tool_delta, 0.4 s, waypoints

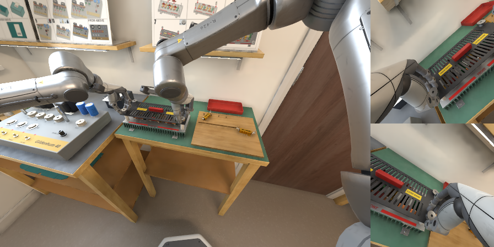R -15 322 408, 0 100 0, 36 0 93, 21, tips 16 33 134, 26 69 136, 7 73 135, -11 44 71. L -283 321 470, 0 100 0, -36 0 -93, 18, tips 16 -34 134, 26 -68 135, 6 -69 135, -11 -43 69. Base. Head -5 41. Camera 420, 0 65 76, 100 0 0

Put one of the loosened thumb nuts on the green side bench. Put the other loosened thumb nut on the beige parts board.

R499500500500500500482t501511497i499492498m500495499r500500495 L500500500500500500485t501489497i499507498m500505499r500500495 B500500500
